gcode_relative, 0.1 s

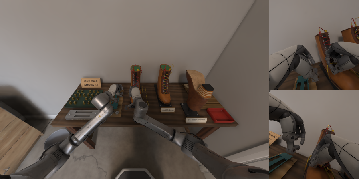R 676 36 102, 67 30 -68, 71 -2 70, 0, tips 18 44 123, 19 56 125, 7 48 67, -12 47 60. L 666 97 117, 46 -46 -76, -86 -1 -52, 5, tips 17 -36 122, 18 -67 124, 7 -46 78, -11 -43 71. Base. Head 0 42. Camera 139 1 617, 74 0 -67, 0 -100 0

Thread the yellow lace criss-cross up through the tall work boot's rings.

T1 G91 G1 X-0.8 Y-0.8 Z1.0 A-1.0 B1.0 C0.2 S0.0
T2 G91 G1 X-1.8 Y4.7 Z2.3 A0.7 B-0.5 C-0.5 S4.5
